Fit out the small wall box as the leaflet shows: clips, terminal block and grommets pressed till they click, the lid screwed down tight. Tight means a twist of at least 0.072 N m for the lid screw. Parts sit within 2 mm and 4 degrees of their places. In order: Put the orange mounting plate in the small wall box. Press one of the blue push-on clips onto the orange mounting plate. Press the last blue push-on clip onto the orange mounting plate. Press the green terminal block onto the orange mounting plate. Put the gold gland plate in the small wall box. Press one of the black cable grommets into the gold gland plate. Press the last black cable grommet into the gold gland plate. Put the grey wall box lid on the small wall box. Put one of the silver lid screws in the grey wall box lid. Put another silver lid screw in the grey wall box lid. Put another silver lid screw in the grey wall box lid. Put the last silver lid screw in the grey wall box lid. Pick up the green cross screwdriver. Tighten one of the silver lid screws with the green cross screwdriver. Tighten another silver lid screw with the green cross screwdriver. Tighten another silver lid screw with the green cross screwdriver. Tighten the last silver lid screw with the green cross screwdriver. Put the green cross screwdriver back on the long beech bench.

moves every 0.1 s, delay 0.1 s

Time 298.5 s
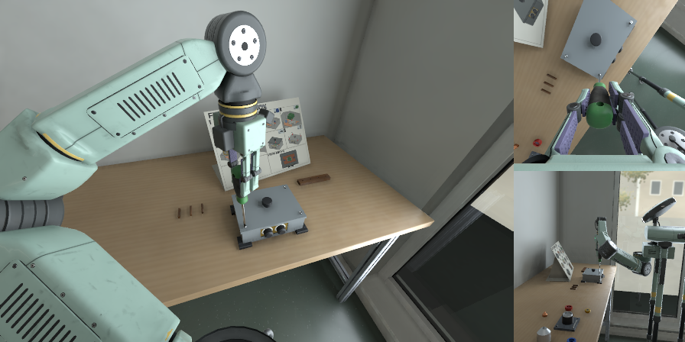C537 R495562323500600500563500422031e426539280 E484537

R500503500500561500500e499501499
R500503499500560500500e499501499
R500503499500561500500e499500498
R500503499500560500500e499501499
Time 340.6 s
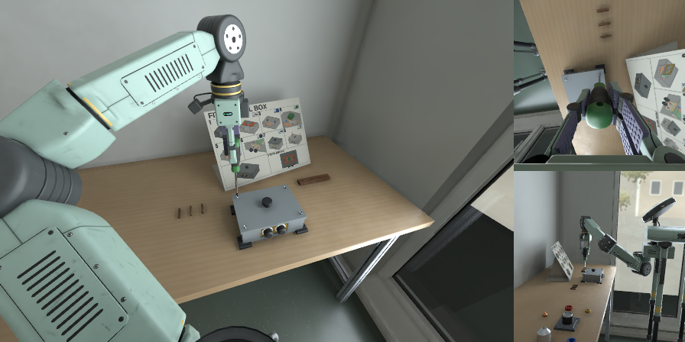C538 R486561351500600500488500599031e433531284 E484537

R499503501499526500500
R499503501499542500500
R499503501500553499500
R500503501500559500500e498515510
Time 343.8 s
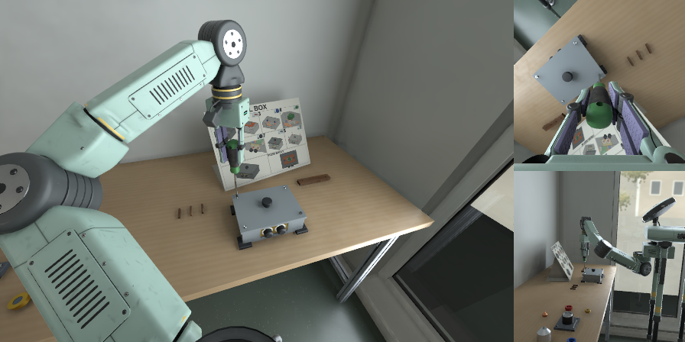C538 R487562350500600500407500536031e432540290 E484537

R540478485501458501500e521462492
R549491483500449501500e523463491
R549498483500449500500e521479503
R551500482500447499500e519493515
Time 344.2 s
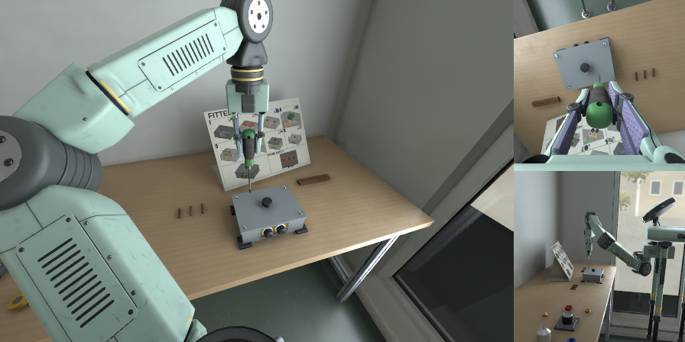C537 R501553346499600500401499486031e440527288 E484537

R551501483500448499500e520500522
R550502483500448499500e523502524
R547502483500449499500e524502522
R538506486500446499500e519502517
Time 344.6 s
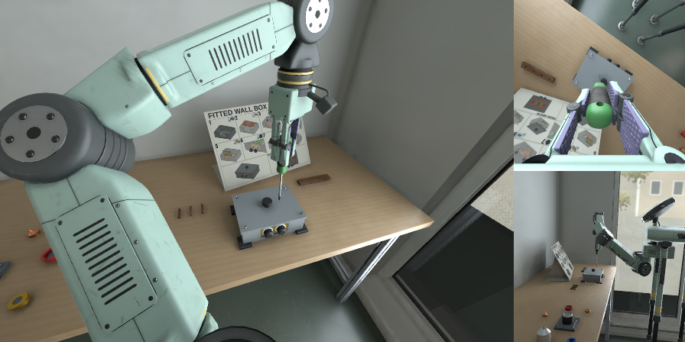C538 R522553338499600500439500421031e449524296 E484537

R524512492500445500500e511501510
R510511497500445499500e503502504
R502505500500446499500e499502501
R499501501500461500500e499504503
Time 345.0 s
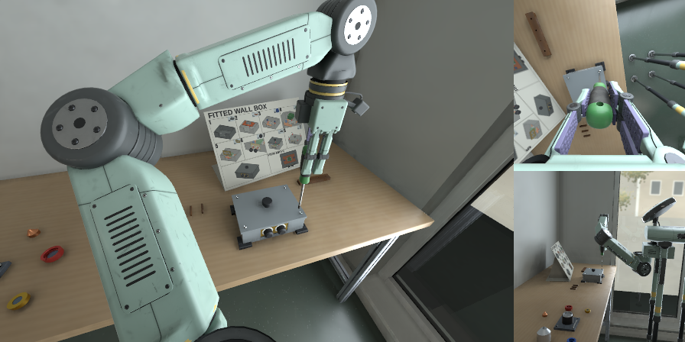C538 R534557334499600500515500401031e455525301 E484537

R499502501500484500500e499507506
R500503500e499509507
R500502499500500500500e500509508
Re501506506
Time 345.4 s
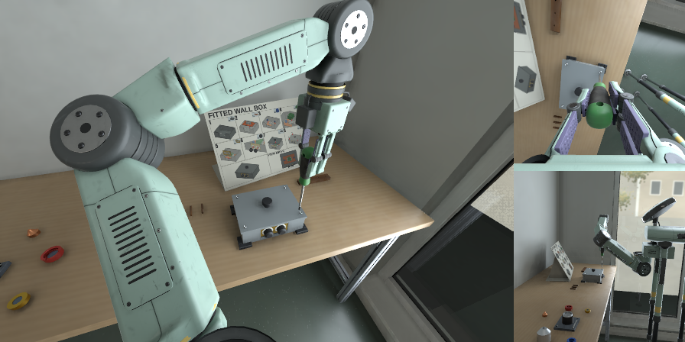C538 R534558334500600500548500412031e455527303 E484537

hold
hold
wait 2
R503504501500502500500
R506508501500504500500
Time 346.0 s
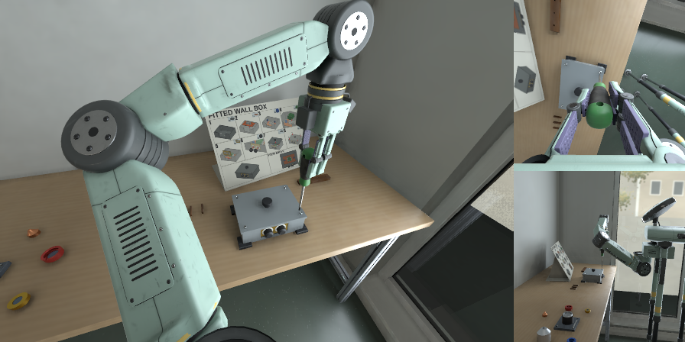C538 R534558334500600500548500412031e455529304 E484537

R505509501500506500500
R502508500500508500500
R500505500500517500500
R500503500500530500500
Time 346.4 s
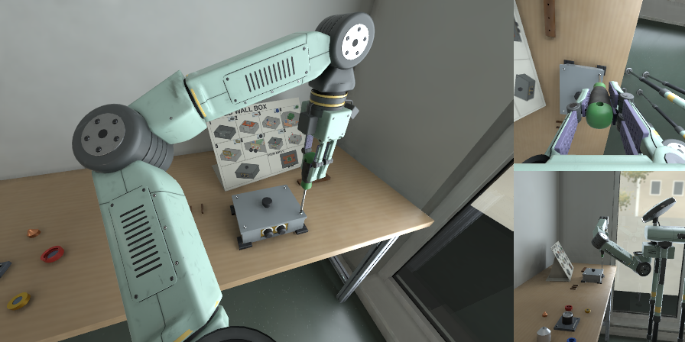C538 R536561334500600500540500408031e455531307 E484537

R500503500500544500500
R500503500500555500500e503519513
R500503500500559500500e502513508
R500503500500559500500e500506503
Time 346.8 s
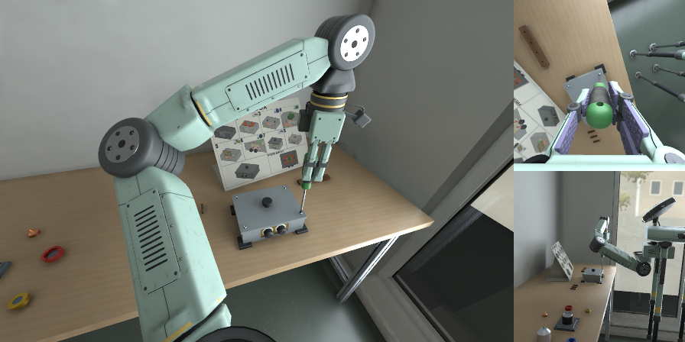C537 R536562334500600500480500402031e457538312 E484537

R499503500500559500500e498500499
R499503500500561500500e497500499
R499503500500560500500e499504502
R500503500500561500500e500503501
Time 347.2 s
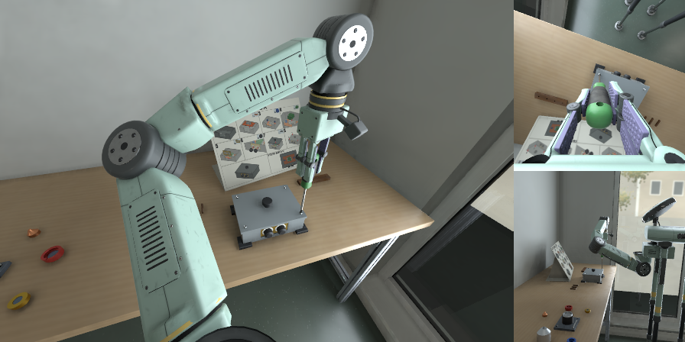C537 R535562334500600500411500453031e456539312 E484537

R499503500500561500500e498500499
R499502500500556500500e498501500
R500498500500535500500
R500493500500509500500
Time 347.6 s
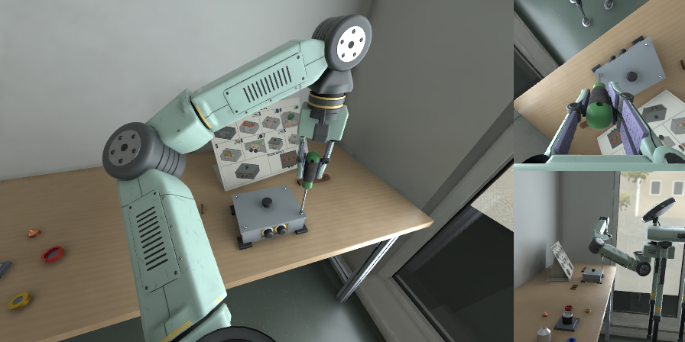C537 R535562334501600500408500539031e456540313 E484537

R501493500500478500500e499483489
R501496500500453500500e496472480
R501498500500442500500e496470477
R501499500500440500500e498481485
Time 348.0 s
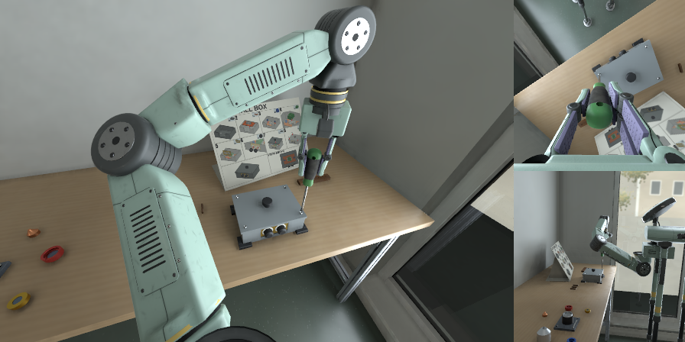C537 R535560334500600500401500515031e456534309 E484537

R501499500500441500500e500495496
R501499501500440500500e501501501
R501499501500441500500e501501502
R501499500500440500500e501500501
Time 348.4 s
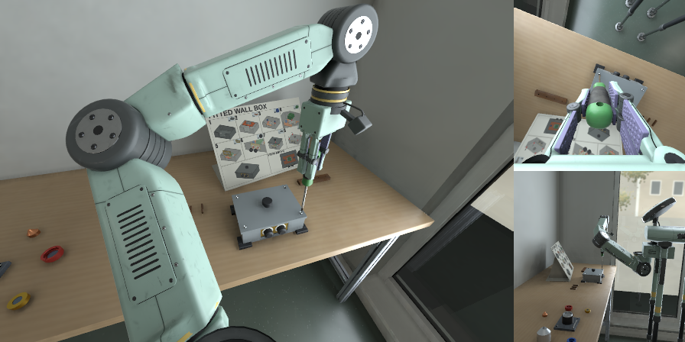C538 R536559334500600500426500433031e456529305 E484537

R501499500501440500500e501500501
R500499500500441500500e501501501
R500499500500440500500e500498499
R500499501500440500500e500498499
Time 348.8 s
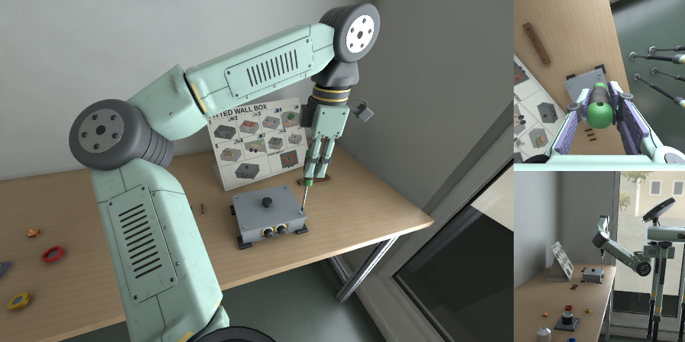C538 R536559334500600500506500400031e456529306 E484537

R500499500500440500500e500500500
R500499500500440500500e500503502
R500499500500441500500e500503502
R500499500500440500500e500498498
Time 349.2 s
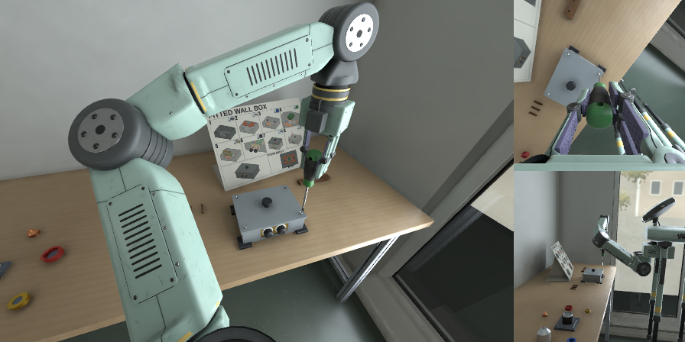C538 R536559334500600500582500442031e456529306 E484537

R499499500500439500500e500497497
R499499499500439500500e499499499
R500499499500440500500e500501501
R500500500500441500500e500502502
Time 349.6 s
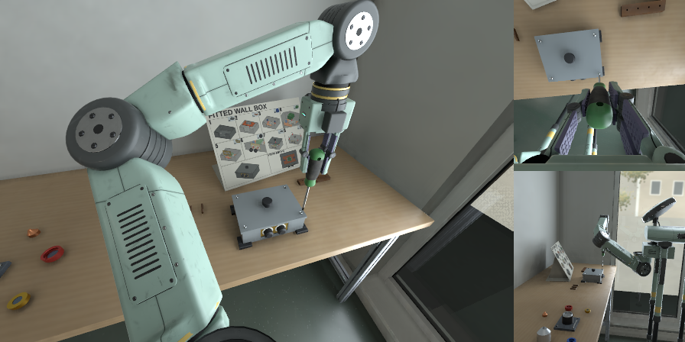C538 R536558334500600500596500528031e456529305 E484537

R500500500500448500500e500502501
R500500499500457500500e500501501
R500500499499473500500
hold
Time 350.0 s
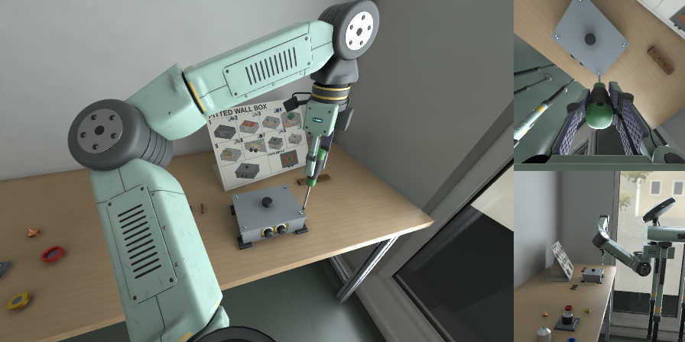C538 R536558334500600500549500587031e456529305 E484537

R500500500500499500500
hold
R500499500
hold
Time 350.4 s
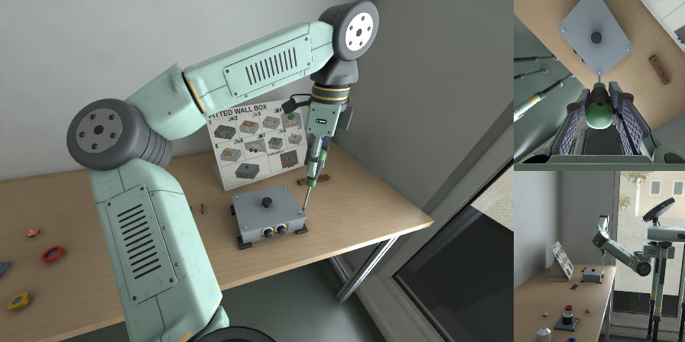C538 R536558334500600500541500591031e456529305 E484537

R499500500
R498504501
R497507502
R498509502
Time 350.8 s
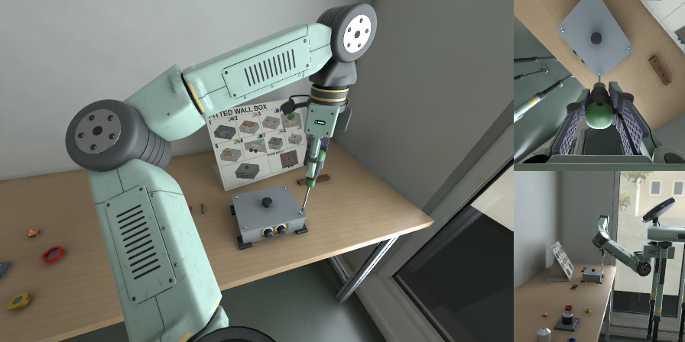C538 R535559334500600500542500591031e456529305 E484537

R499509501500502500500
R499505500500518500500e499514509
R500503501500536500500e502522516
R500503502500550500500
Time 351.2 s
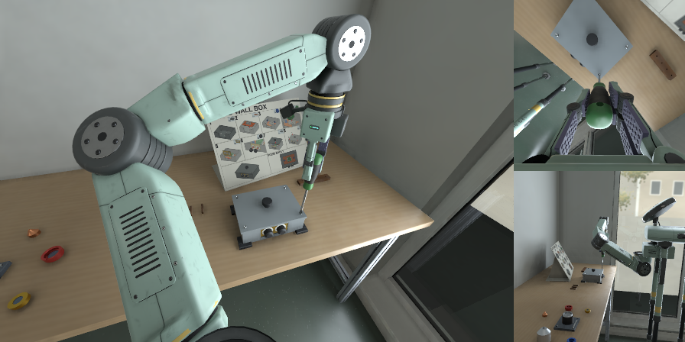C537 R535562335500600500557500582031e455532307 E484537

R500503501500557500500e504520515
R501503501500559500500e501509506
R501503501500561500500e501504503
R501503501500561500500e501502501
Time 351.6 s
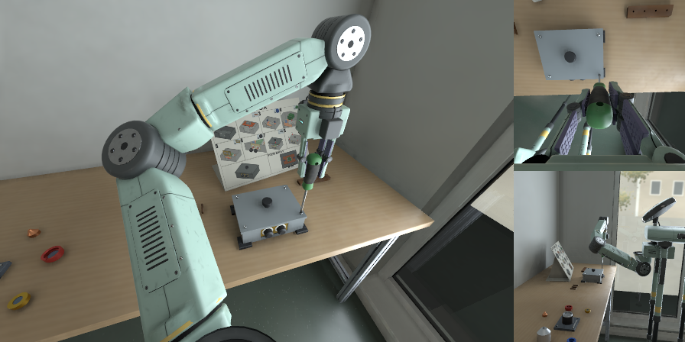C537 R535562335500600500599500513031e456539312 E484537

R501503500500561500500e499499499
R500503500500562500500e499500499
R500503500500561500500e499500500
R501503500500560500500e500501501
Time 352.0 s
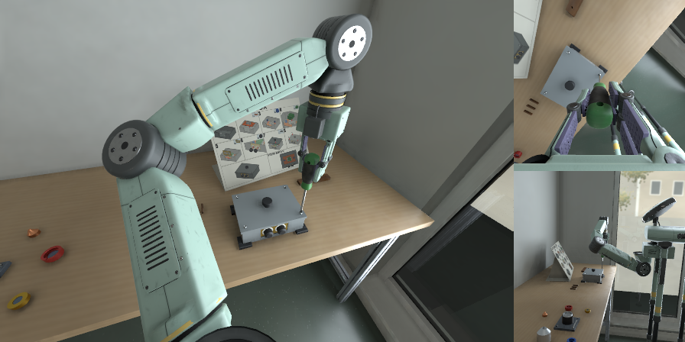C537 R535562335500600500572500430031e457539312 E484537

R501503500500561500500e500500500
R500503500501561500500e500502501
R500503500501559500500e499501500
R500503500501559500500e500501500
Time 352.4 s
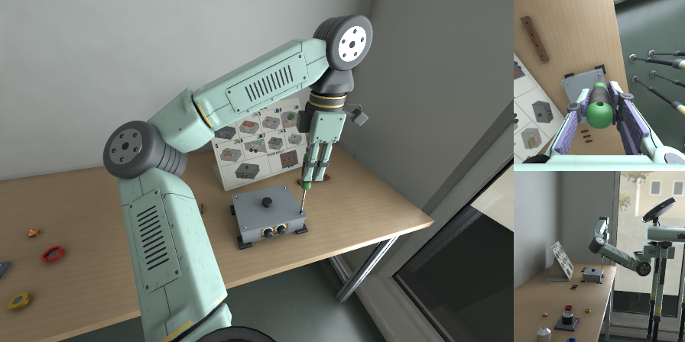C537 R535562334500600500491500400031e457539313 E484537

R500503500501562500500e499500499
R500503500501561500500e499502501
R500503500501561500500e499501500
R500503500501561500500e499502500
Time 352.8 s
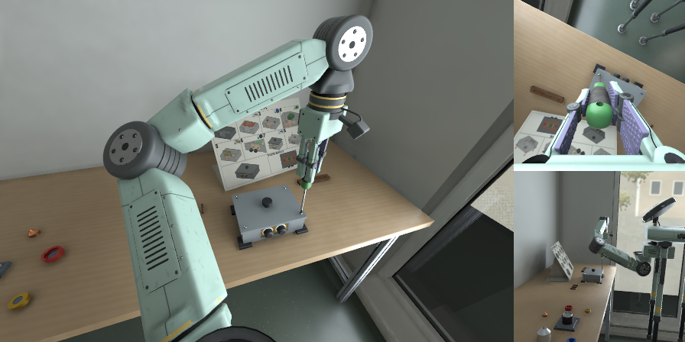C537 R535562334500600500417500444031e457540313 E484537

R499503501501561500500e498501499
R499503501500561500500e499502501
R500502501500557500500e500504502
R500498500500536500500
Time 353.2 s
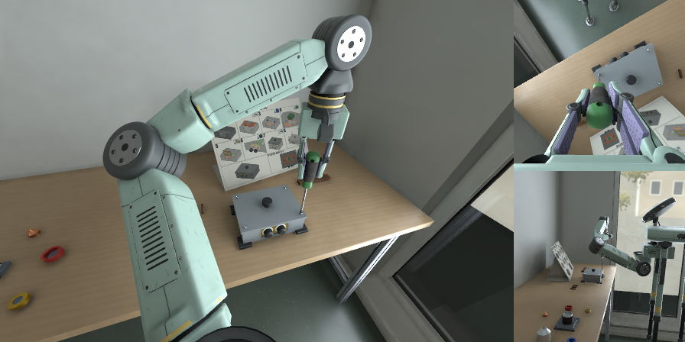C537 R535562334500600500405500531031e456540313 E484537

R500493500501509500500
R501493500501478500500
R501496500500453500500
R501499500500442500500
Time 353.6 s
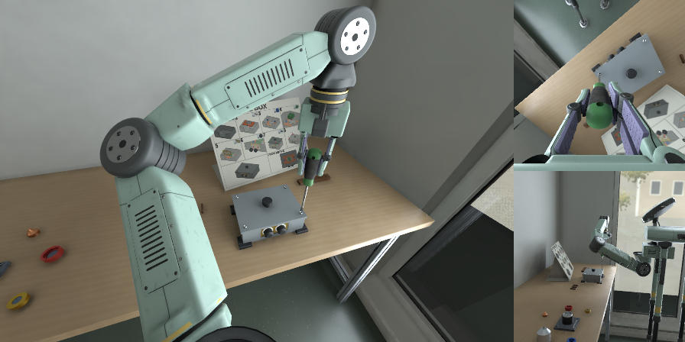C538 R535560334500600500404500526031e457538312 E484537

R501499500500441499500e497480485
R501498500500440499500e499488491
R500499500500441500500e500495497
R501499500500440500500e501500501
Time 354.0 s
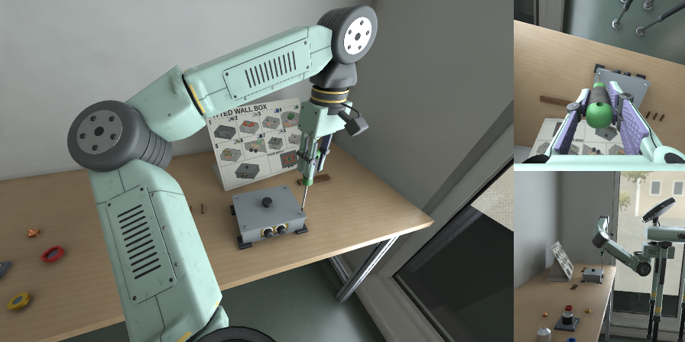C538 R536559334500600500418500442030e456529305 E484537

R501499500500439500500e502502502
R501499501500440500500e501502502
R500499501500441500500e501500501
R500499500500440500500e500498499
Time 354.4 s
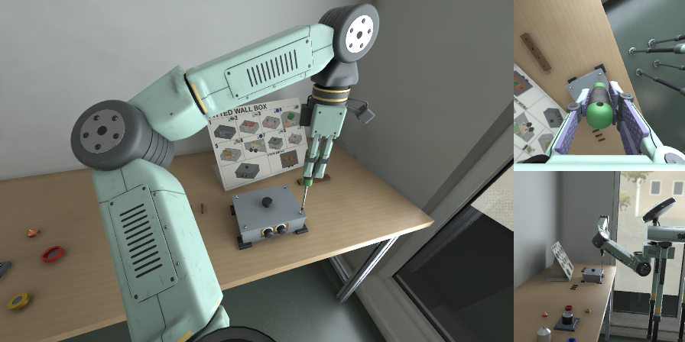C538 R536559334500600500495500400030e456530306 E484537

R500499500500440500500e500499498
R500499500500440500500e500500500
R500499500500441500500e500502502
R500499500500441500500e500497498
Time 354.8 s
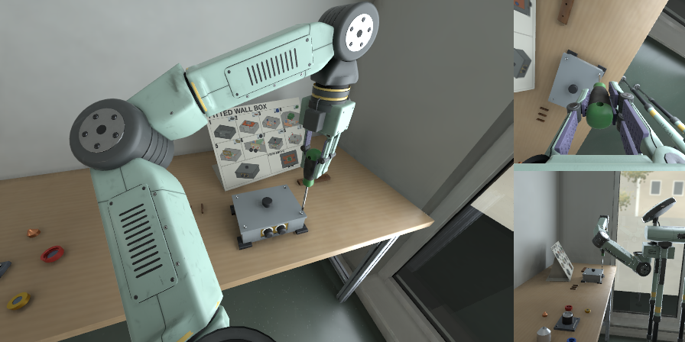C538 R536559334500600500574500433030e457529306 E484537

R500499500500440500500e499497497
R500499499500441500500e499499499
R500499499500439500500e500502501
R500500500500439500500e500503502
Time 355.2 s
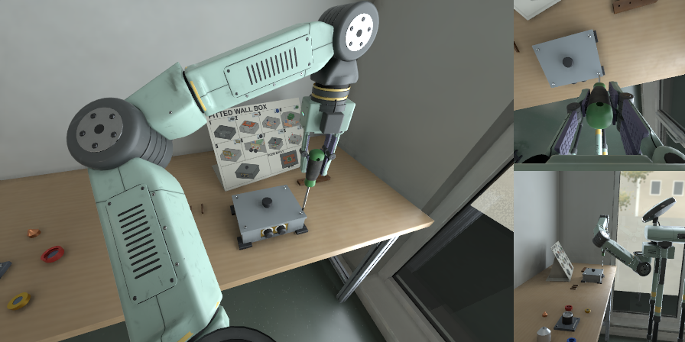C538 R536559334500600500599500516030e456528305 E484537

R500500500500442500500e499501500
R500500499500447500500e499502501
R499500499500456500500e499499499
R500500500500475500500
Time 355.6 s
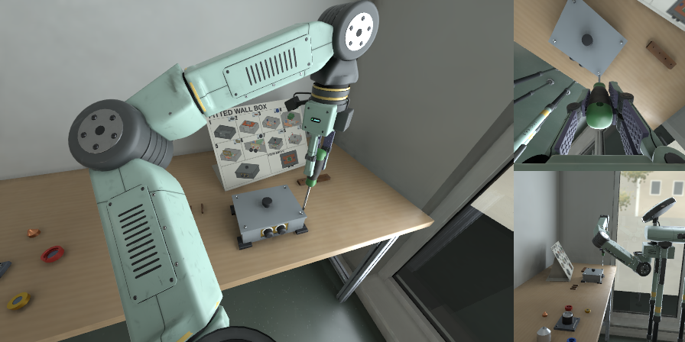C538 R536558334500600500555500584030e456529305 E484537

R500499500499491500500
hold
R500500500500500500500
hold
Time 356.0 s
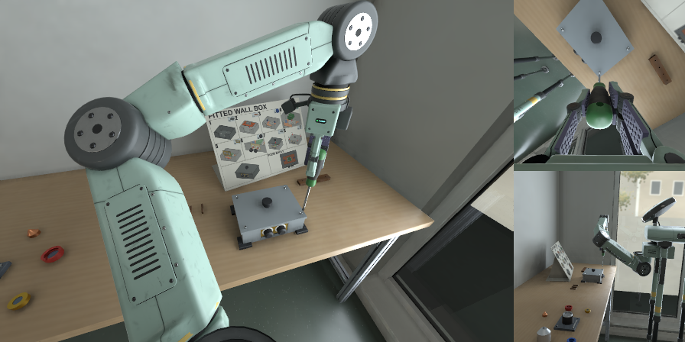C538 R536558334500600499542501591031e456528305 E484537

hold
R498503501
R496507502
R497509501
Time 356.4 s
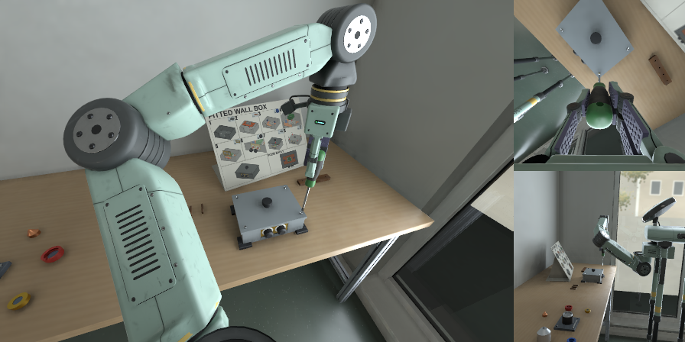C538 R535560334500600500542500591031e456528305 E484537

R499509501500503500500
R500505500500518500500
R500502501500534500500e502520515
R500503501500548500500
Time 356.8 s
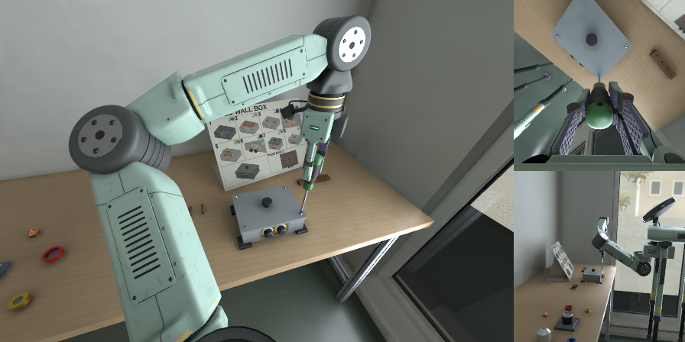C537 R535562335500600500557500582031e455531306 E484537

R500503501500557500500
R500503501500560500500e503514510
R500503501500560500500e499503501
R500503500500561500500e499499499
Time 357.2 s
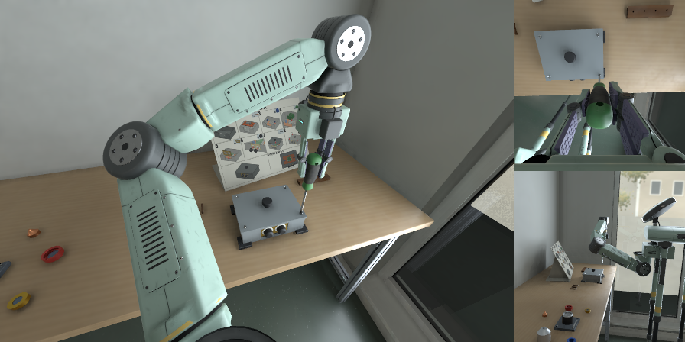C537 R535562335500600500599500513031e457540313 E484537

R501503500500561500500e501502502
R501503500500561501500e501502502
R500503500500560501500e501500500
R500503500500561501500e499499499
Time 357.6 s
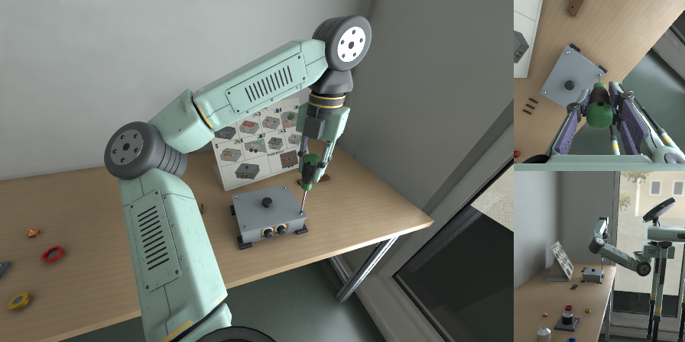C537 R535562335500600500572500431031e457540313 E484537

R500503501500561501500e499497498
R500503500500561501500e500500500
R500503500501561501500e500502501
R500503500501560501500e500501500
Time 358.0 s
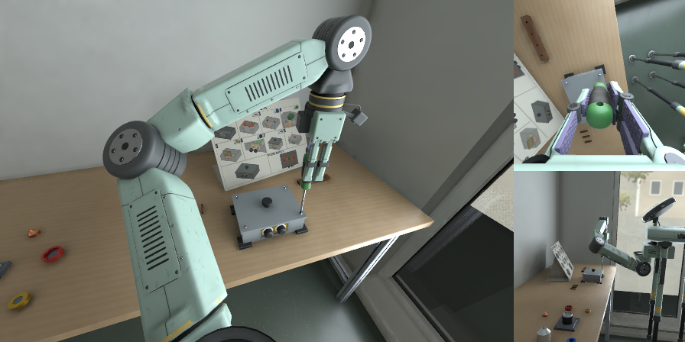C537 R535562334500600500492500400031e457539313 E484537

R499503501501561500500e499498498
R499503501501561500500e499502500
R500503501501561500500e499503501
R500503500501560500500e499501500
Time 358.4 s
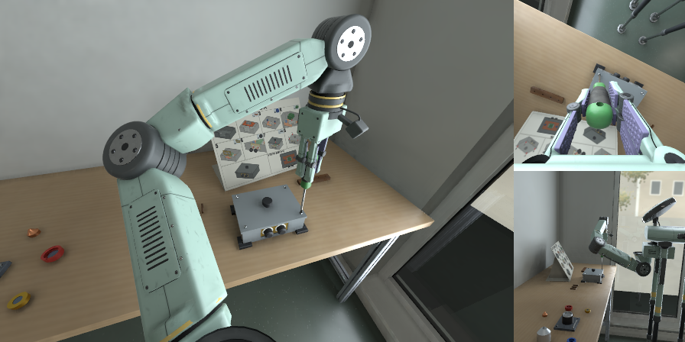C537 R535562334500600500416500445031e457539313 E484537

R500503500501560500500e498498498
R500503500501561500500e499502501
R500502501501556500500e499501500
R500498501500535500500
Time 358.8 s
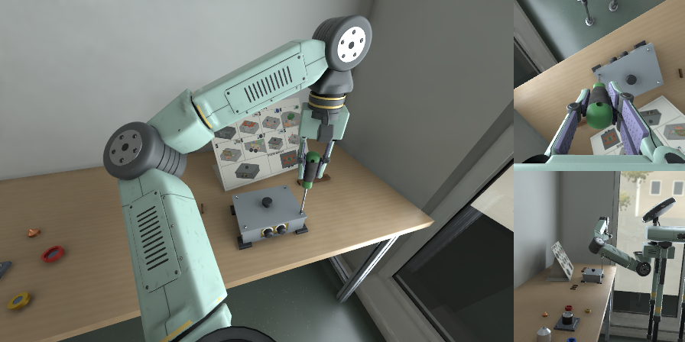C537 R535562334500600500405500530031e456540313 E484537

R500493501500509500500
R501493500501478500500e499482489
R501496499501453500500e496479485
R500498500500442500500
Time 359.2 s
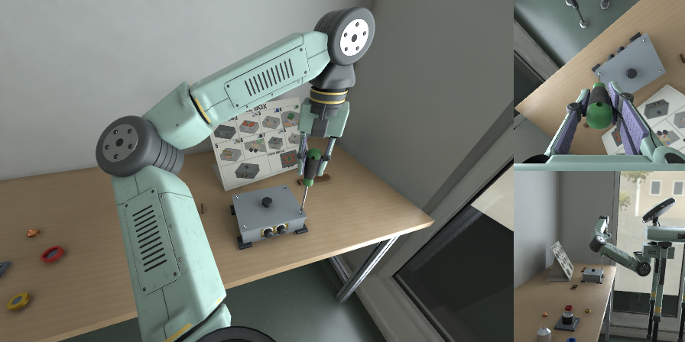C538 R535560334500600501404500527031e457537311 E484537

R501499501500440499500e498483487
R501499500500439500500e499487490
R500499500500441500500e500494495
R501499500500440499500e500499499
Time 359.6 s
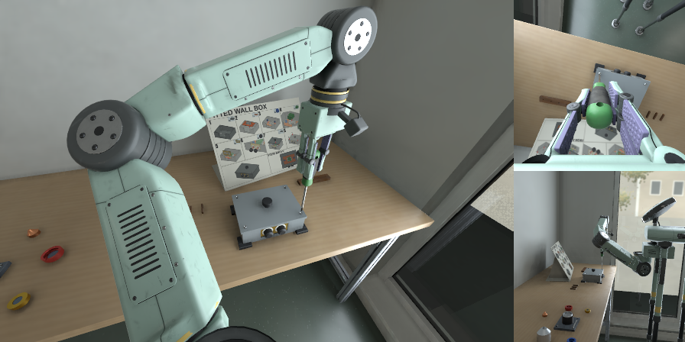C538 R536560334499600500419500441030e456529305 E484537

R501499500500441499500e501502502
R500499500500440500500e501503503
R500499500500440500500e501503503
R500499500500440500500e501497499
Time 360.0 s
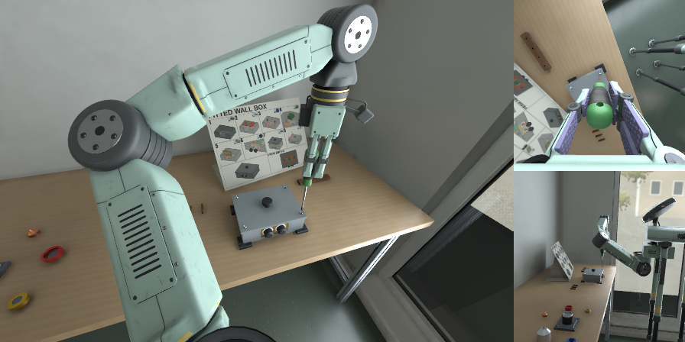C538 R536559334500600500494500400030e456529305 E484537

R500499500500440500500e501496498
R500499500500441500500e501499500
R501499500500441500500e501502502
R500499500500440500500e501502502
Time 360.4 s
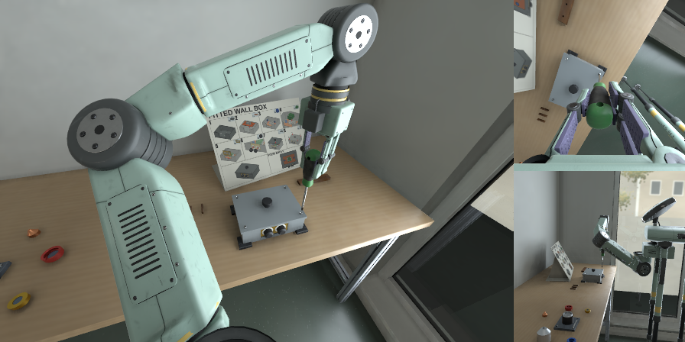C538 R536559334500600500574500433030e456529305 E484537

R500499499500440500500e500498498
R500499499500439500500e499497497
R500499499500439500500e500499499
R500499500500441500500e499501501
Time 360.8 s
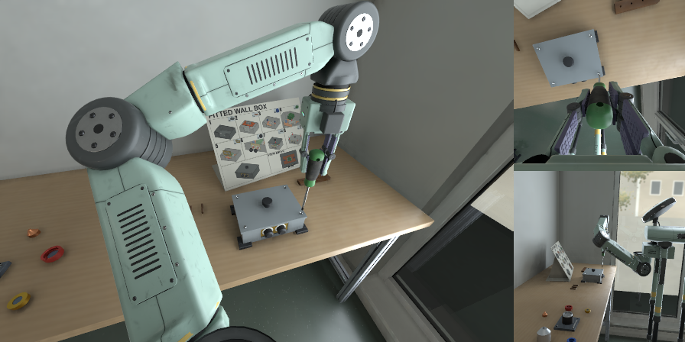C537 R536559334500600500599500516030e456528305 E484537

R500500500500441500500e499501500
R500500499500447500500e500502501
R500500499500457500500e499497497
R500500500500474500500
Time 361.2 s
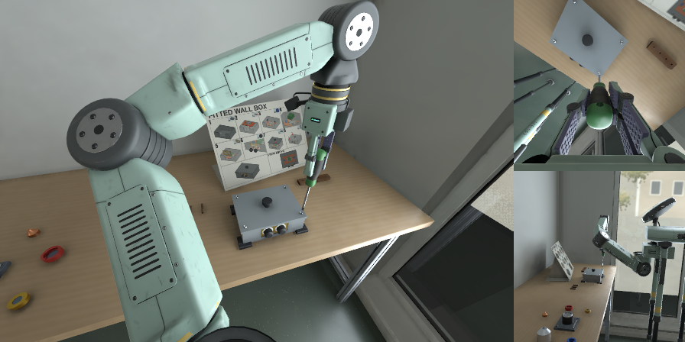C538 R536558334500600500556500583030e456529305 E484537

hold
hold
hold
R499503500
R498507501
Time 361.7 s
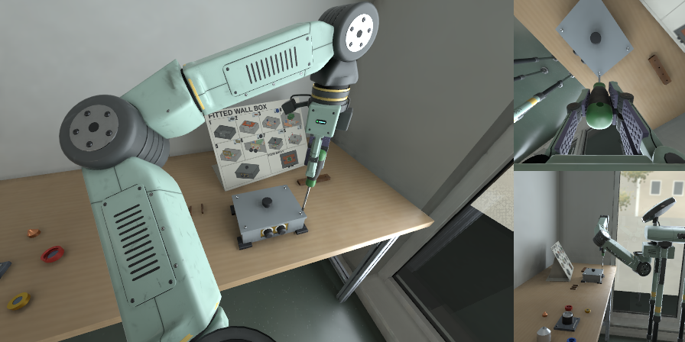C538 R536559334500600500542500591030e456527304 E484537

R498509501
R499509501500502500500
R500505500500517500500
R500502500500534500500
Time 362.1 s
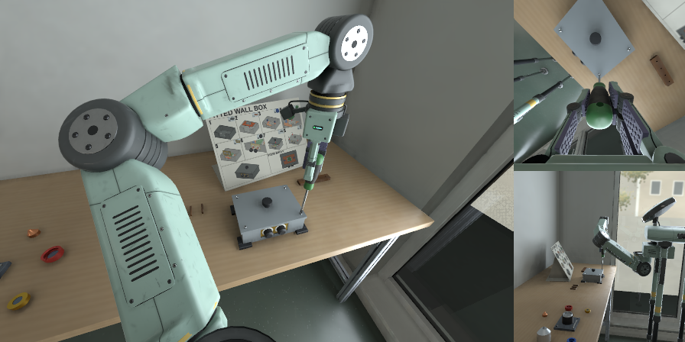C538 R535562334500600500543500590031e455529304 E484537

R500502500500548500500e502526519
R500502501500556500500
R500503501499560500500e503519513
R500503501499561500500e500508505
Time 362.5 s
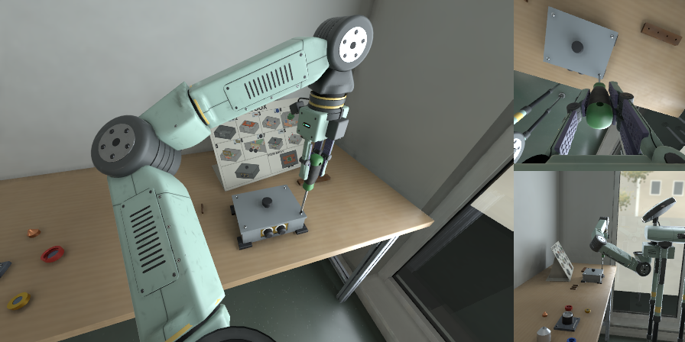C538 R535562334500600500589500546031e456538311 E484537

R500503500500561500500e499502500
R500503500500561500500e500503501
R500503500500560500500e500502501
R500503501500561500500e500501501
